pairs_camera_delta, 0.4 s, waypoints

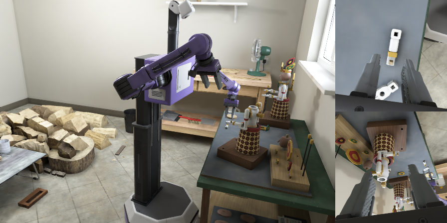R 197 -115 1157, 35 69 63, -79 -14 59, 50. L 431 36 1880, -12 99 10, -93 -14 34, 33. Base. Camera 750, 3 -94 -34

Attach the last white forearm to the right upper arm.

R: position x=+0 y=+0 z=+0 | L: position x=-11 y=+60 z=+7 rotation rx=+0.4 ry=+0.1 rz=-0.2 | base forward=+0 left=+0 turn_left=+0.0
